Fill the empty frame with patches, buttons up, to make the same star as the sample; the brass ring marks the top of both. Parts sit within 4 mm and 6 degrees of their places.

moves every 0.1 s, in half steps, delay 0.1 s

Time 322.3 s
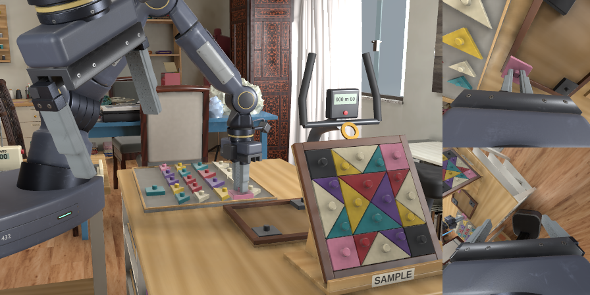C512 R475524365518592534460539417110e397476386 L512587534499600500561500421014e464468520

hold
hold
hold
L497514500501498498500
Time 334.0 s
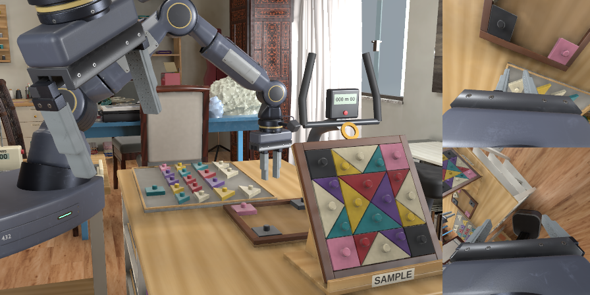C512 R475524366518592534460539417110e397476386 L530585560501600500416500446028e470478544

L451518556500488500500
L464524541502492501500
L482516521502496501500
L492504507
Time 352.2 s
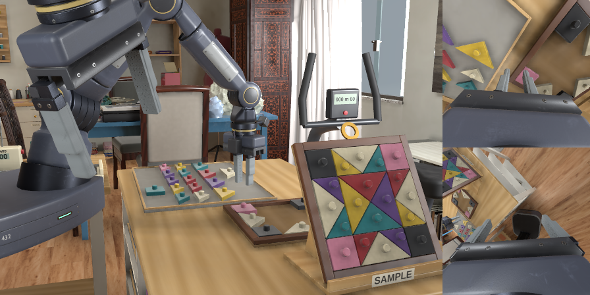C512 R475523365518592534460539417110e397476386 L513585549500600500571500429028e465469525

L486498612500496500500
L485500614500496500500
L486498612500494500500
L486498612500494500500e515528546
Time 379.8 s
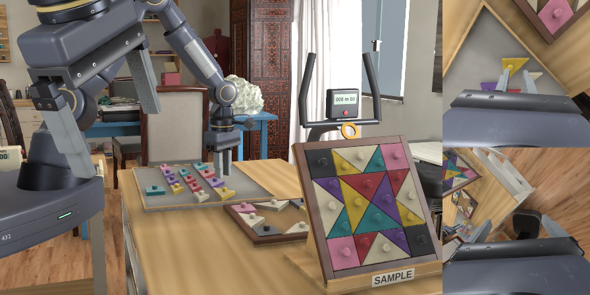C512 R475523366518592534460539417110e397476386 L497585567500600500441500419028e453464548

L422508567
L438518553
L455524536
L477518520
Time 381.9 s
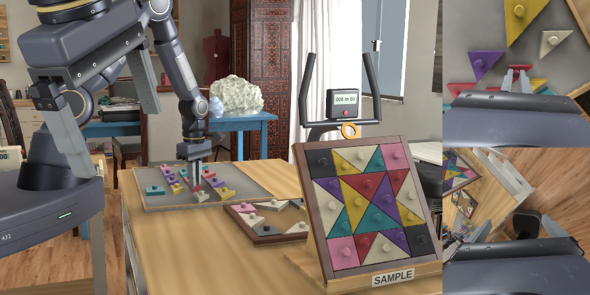C512 R475524366518592534460539417110e397476386 L478594584500600500442500418014e451467557

L510448487500496500500
L522460474500492500500
L542476454500486500500
L558488436500482500500
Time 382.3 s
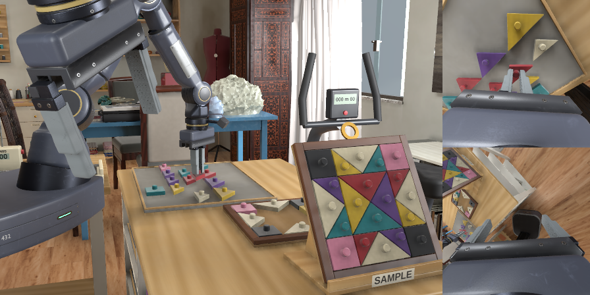C512 R475523366518592534460539417110e397476386 L482586580500600500446500416014e447462553

L570496423500478500500
L574498418500478500500
L575498416500476500500
L577498418498476499500
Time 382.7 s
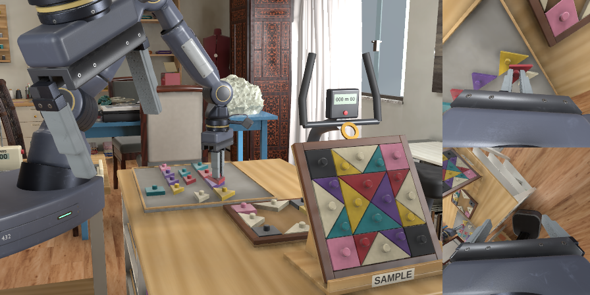C512 R475524366518592534460539417110e397476386 L498585562499600500460500408014e453463545

L576498415498476499500e544522441
L575500416501476498500e542524437
L578498413501474498500e541528438
L575498416498476499500e540532443
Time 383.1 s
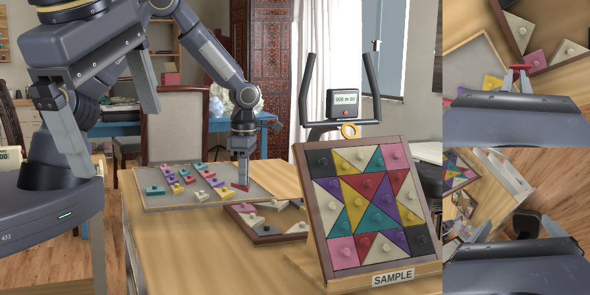C512 R475524365518592534460539417110e397476386 L515585544499600501478500402014e462468533

L577498418498476499500
L578500416500476500500
L575498416500476500500
L576498415500476497500
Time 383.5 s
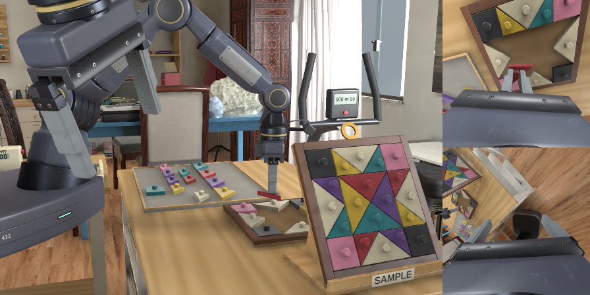C512 R475524365518592534460539417110e397476386 L535585523499600500499500400014e473478517

L572502421500478497500
L568508426498478499500
L553514442498482499500
L537518460498488499500
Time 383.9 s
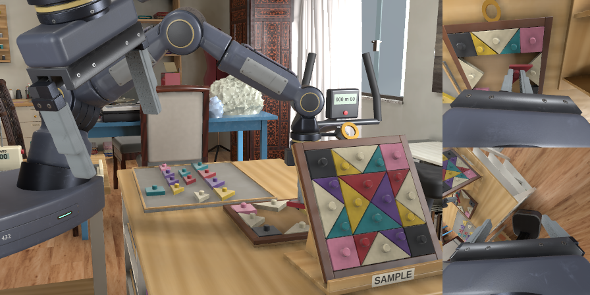C512 R475524365518592534460539417110e397475386 L548586508499600500514500401014e478488509

L518512479
L505504494
hold
L499498502501500498500
hold
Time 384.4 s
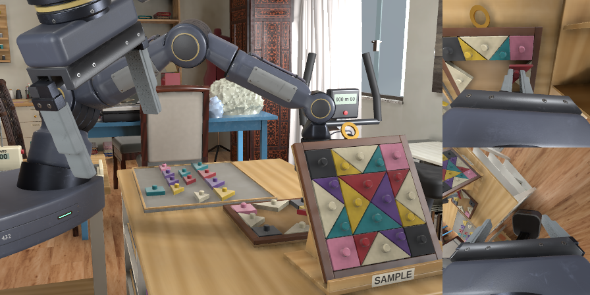C512 R475523365518592534460539417110e397475386 L552589504500600500517500402014e482495507

hold
L498514503
L498528503500502500500
L498528503
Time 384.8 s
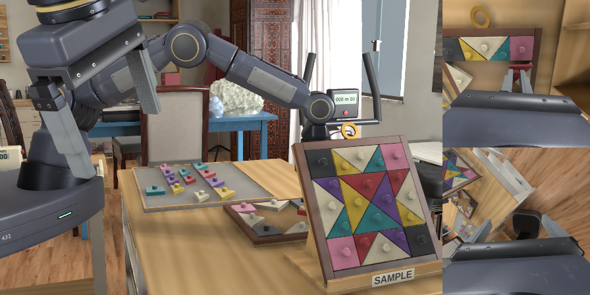C512 R475523365518592534460539417110e397475386 L552591504500600500517500402014e482496507

L500520500
L500514497
L501510496
L500506497
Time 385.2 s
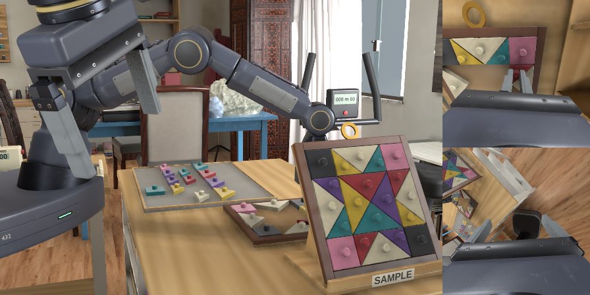C512 R475524365518592534460539417110e397475386 L552595504500600500517500401014e483498506

L497504500500500500514
hold
hold
hold
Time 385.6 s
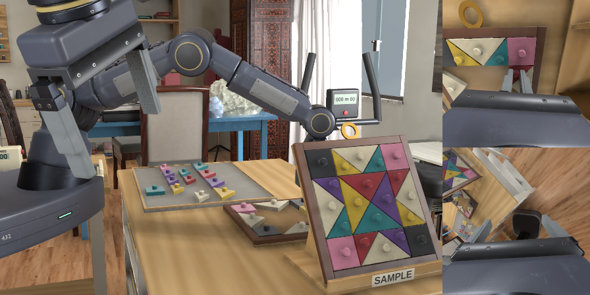C512 R475524365518592534460539417110e397475386 L552596504500600500517500401014e484499506

hold
hold
L497494500
L497470500
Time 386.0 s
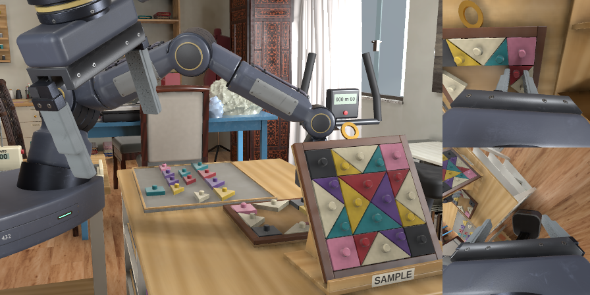C512 R475524365518592534460539417110e397475386 L552596504500600500517500401028e484499506

L496446502
L487448510500506500500
L473462522500514500500
L453478540500524500500
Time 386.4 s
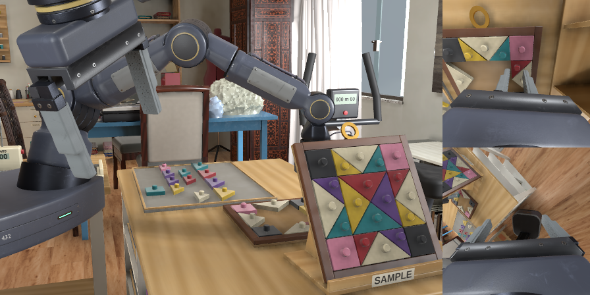C512 R475524365518592534460539417110e397475386 L551587505500600500513500401028e480491508

L434486558500534500500
L422494567500542500500
L418496573500546500500e464446545
L416498572499544502500
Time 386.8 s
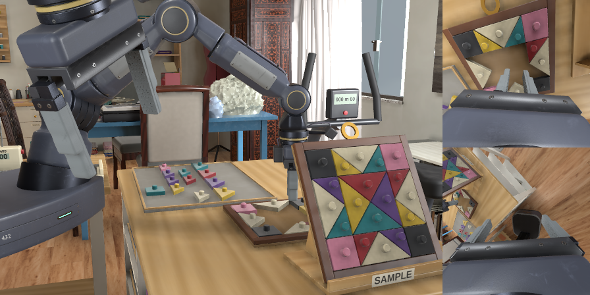C512 R475524365518592534460539417110e397476386 L538585516500600500490500400028e474480515

L415500574500546503500
L414498575502546501500
L415498574500546500500
L415498574500546500500
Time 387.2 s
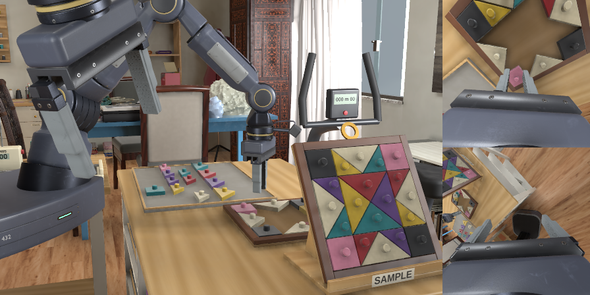C512 R475524365518592534460539417110e397476386 L520585532500600500457500410028e465470527

L416500572500546500500
L416500572502546501500
L415498574502546501500
L415498574500546500500
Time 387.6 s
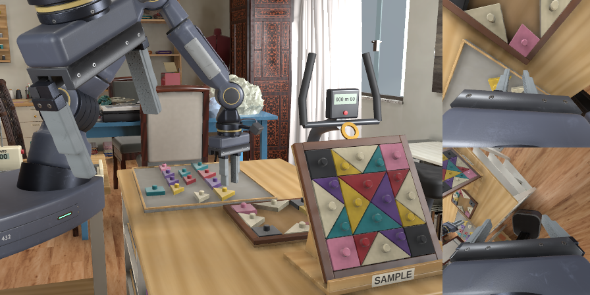C512 R475524366518592534460539417110e397476386 L502585548500600500428500430028e455463540

L414498575500546500500
L415498574500546500500
L416500572502546501500
L420504570502544501500
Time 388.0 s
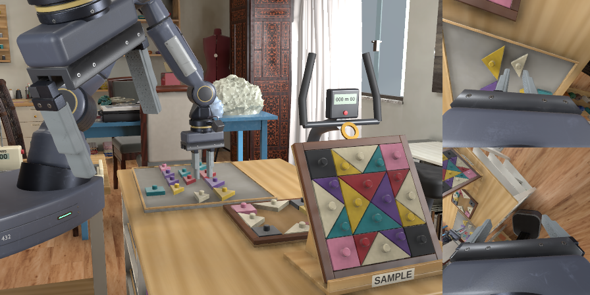C512 R475523366518592534460539417110e397476386 L483585564501600500409500459028e444459550

L425510566499542502500
L440518553500534500500
L455524536500524500500
L476518519502512501500
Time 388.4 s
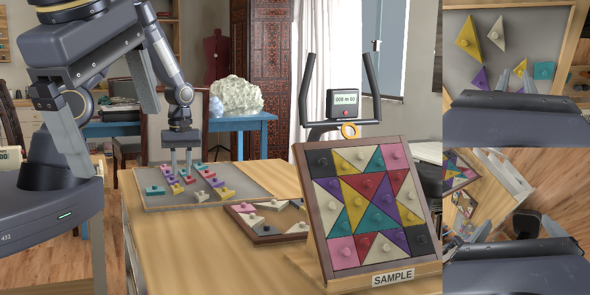C512 R475523366518592534460539417110e397476386 L468587578500600500401500487028e438459556

L492506507
hold
L497498500500500500500
hold
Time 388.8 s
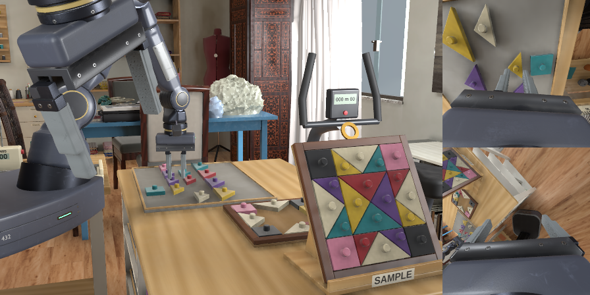C512 R475524366518592534460539417110e397476386 L465590580500600500400500493028e439460558

hold
L500518500
L500534500
L499532502
L497520500498500499485
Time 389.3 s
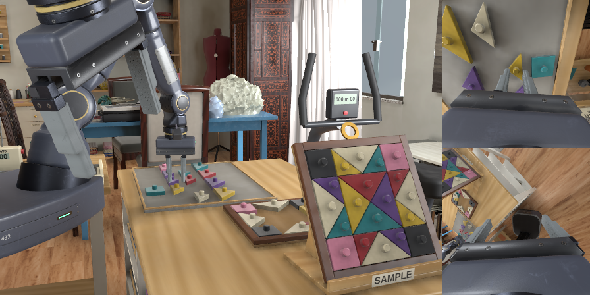C512 R475524366518592534460539417110e397476386 L465594580499600500400499493028e444464560

L498510499
hold
hold
hold
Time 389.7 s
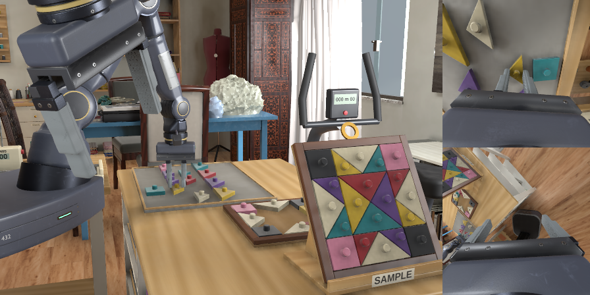C512 R475523366518592534460539417110e397476386 L465597580500600500400500493024e445465561

L497498500
L497494500
L497470500
L500448497
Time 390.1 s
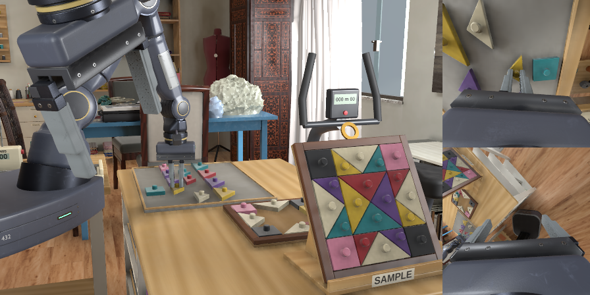C512 R475524366518592534460539417110e397476386 L465596580500600500400500493014e444464561

L507448490501492498500
L517464478500480500500
L534478458500464500500
L550488440500450500500
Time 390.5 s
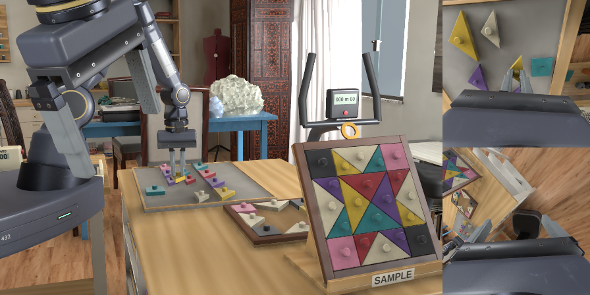C512 R475523365518592534460539417110e397476386 L467586578500600500401500486014e437459556

L557494430500442500500e531500468
L562498427500436500500
L566498422500434500500
L562498424500436500500
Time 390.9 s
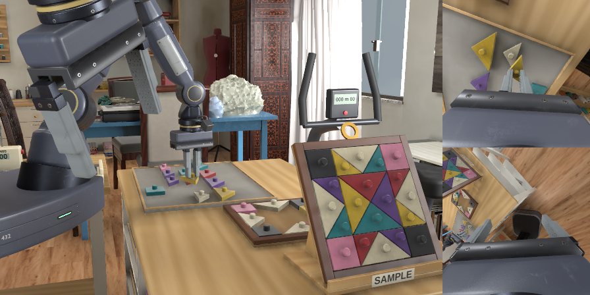C512 R475523366518592534460539417110e397476386 L480585563500600500416500446014e443458549

L563498422498434499500
L563500422498434499500
L563500422498434499500
L562498424500436500500
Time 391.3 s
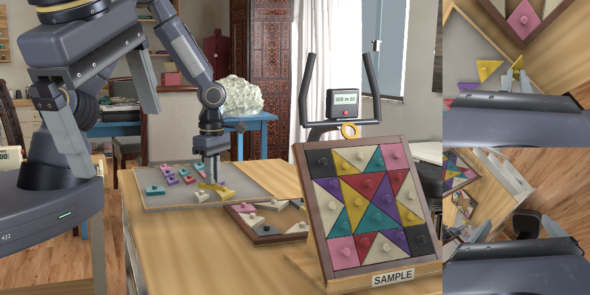C512 R475524366518592534460539417110e397476386 L494585546500600500451500413014e452461539

L562498424500436500500
L566498422501434498500
L566498422500432497500
L563498422498434499500
